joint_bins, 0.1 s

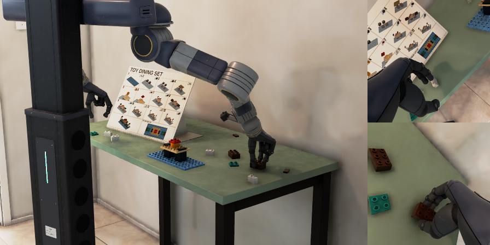R joints 86 70 -123 92 32 -31 53, 445 -394 785, 0 0 -100, 99 -15 0, 25, tips 16 23 124, 24 63 125, 5 63 125, -10 43 56, -22 42 51. L joints 36 7 0 113 36 -103 -57, 382 289 886, 0 0 -100, -82 57 0, 41, tips 15 -18 124, 24 -75 126, 7 -75 126, -10 -40 66, -21 -39 60. Torso joints 606. Base. Camera -1294 -1235 1413, 81 54 -24, 55 -83 -1

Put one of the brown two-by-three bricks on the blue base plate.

132 124 130 138 119 117 133 29 128 128 128 128 128 128 128 128 128 128 128 128 128 128 128 128 128 128 128 128 128 128 111 128 128 128 128 128 128 128 128 128 128 128 128 128 128 128 128 128 128 128
